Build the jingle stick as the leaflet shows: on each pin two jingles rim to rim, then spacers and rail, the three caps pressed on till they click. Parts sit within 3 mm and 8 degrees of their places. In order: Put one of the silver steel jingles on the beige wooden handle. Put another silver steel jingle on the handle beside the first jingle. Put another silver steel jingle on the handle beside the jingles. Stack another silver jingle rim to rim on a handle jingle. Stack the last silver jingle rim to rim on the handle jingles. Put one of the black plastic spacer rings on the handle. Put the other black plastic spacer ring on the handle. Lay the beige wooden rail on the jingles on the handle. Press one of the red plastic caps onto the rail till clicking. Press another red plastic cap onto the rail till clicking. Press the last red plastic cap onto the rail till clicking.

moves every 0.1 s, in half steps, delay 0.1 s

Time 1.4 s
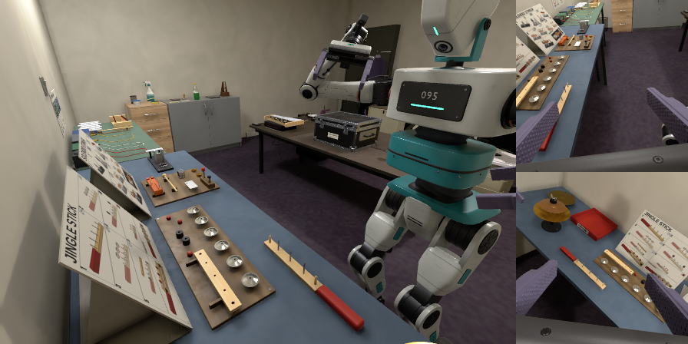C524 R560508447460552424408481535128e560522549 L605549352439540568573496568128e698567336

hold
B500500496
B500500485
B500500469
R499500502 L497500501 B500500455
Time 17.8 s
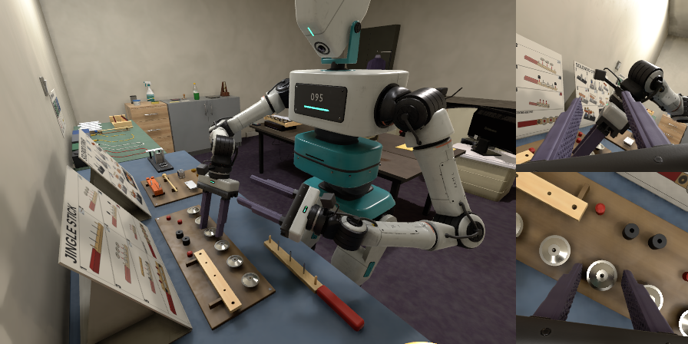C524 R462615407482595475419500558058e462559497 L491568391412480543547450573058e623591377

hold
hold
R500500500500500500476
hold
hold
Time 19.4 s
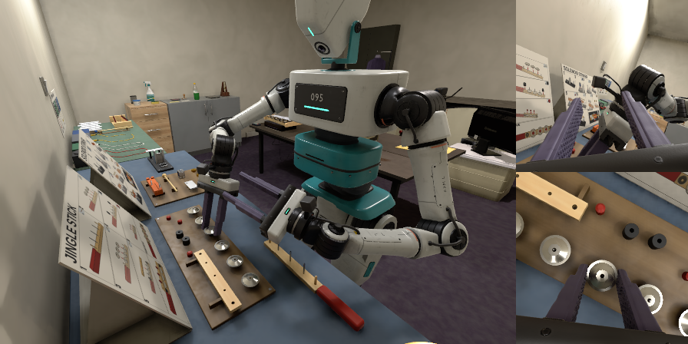C524 R462613407482595475419500558042e462559498 L481565392421476556560454565058e607592371

R501448498496504492500 L433474499498530511500
R501454496490506486500 L441478499499524509500
R502462494484510480500 L457484500498516506500
R502468494482512476500 L474490499498510503500
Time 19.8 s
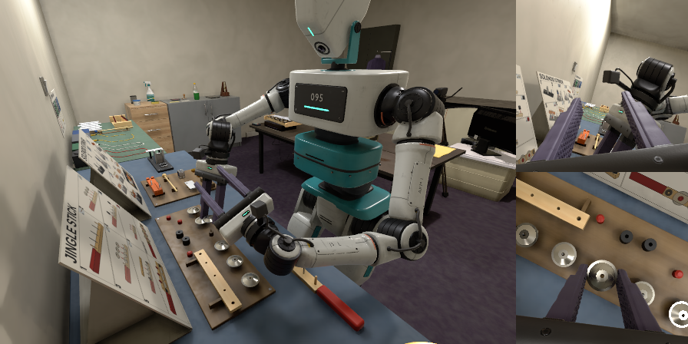C524 R462602406486595472421507560042e460555498 L466559391438470573577461550058e579588365

R503472492481512475500 L488496499
R501472491479512474500
R501472491480514472500
R501470491480514472500 L501500498500500500500
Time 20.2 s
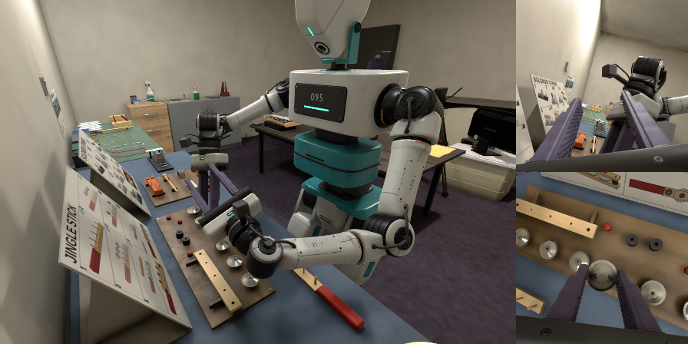C524 R463596405501591459430530565042e460556505 L463558392442470576580463546058e573585364

R501470491479512474500
R499470490479512474500
R499470490479514474500
R499468490479514474500
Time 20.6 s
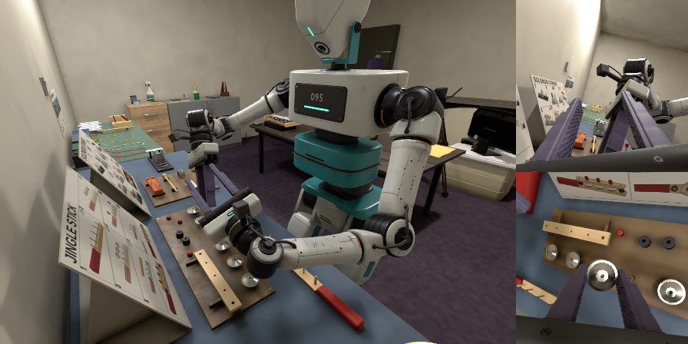C524 R463589403514582445445553565042e462558511 L463558391442470576580463546058e573585364

R500466493481512475500
R498468492482512473500
R498468492480512472500
R498466492479514474500
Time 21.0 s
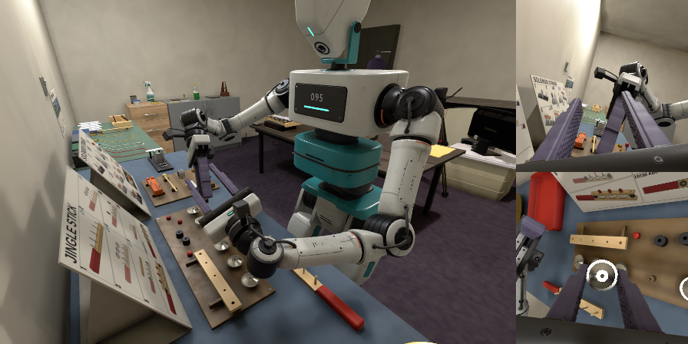C524 R463582401523569432464571560042e464561516 L463558391442470576580463546058e573585364

R498466492479514474500
R498468492479512474500
R497468493479512474500
R497466493479514474500
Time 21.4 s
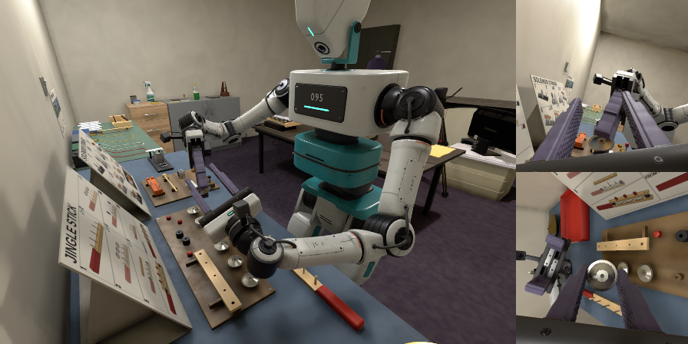C524 R462574399528552419485585550042e468565520 L463558391442470576580463546058e573585364

R497466493480514472500
R496466492480512472500
R496466492479512474500
R494466494481512475500
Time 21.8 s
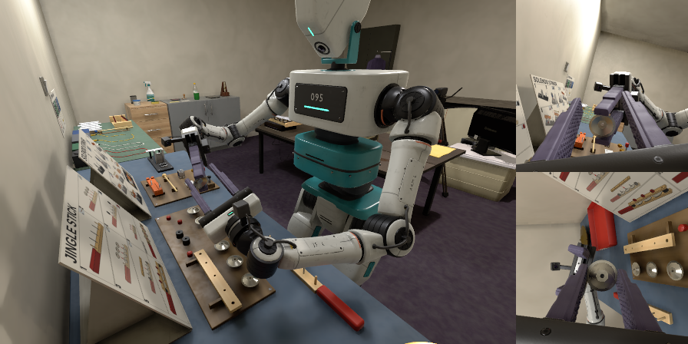C524 R461567398528533410508593537042e472570523 L463558391442470576580463546058e573585364

R493468496482512476500
R493472496483512479500
R498480496487508484500
R499488497492504490500
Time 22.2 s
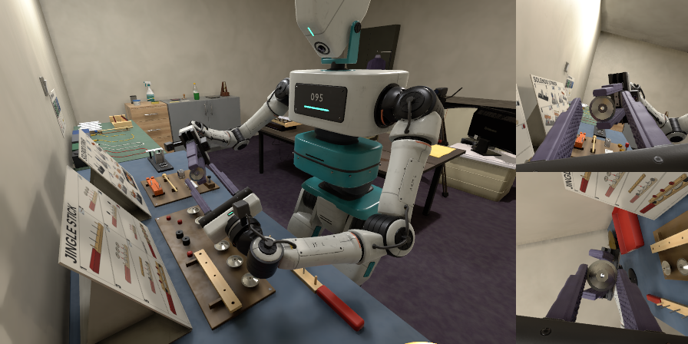C524 R460560397524516404528593522042e477574524 L463558391442470576580463546058e573585364

R498494499
hold
hold
hold
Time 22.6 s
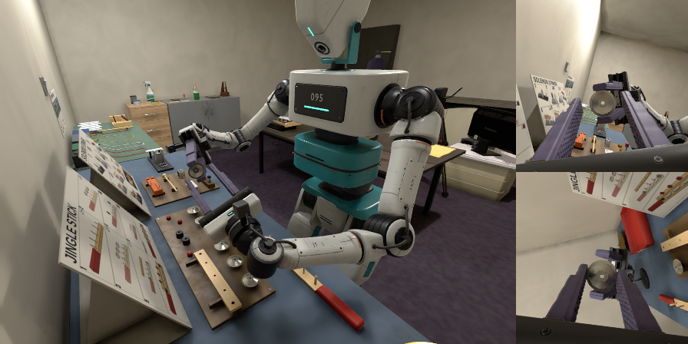C524 R460558396523511403532593519042e478576524 L463558391442470576580463546058e573585364

L497500505
L493502510
L489502519
L485500526
L484500528
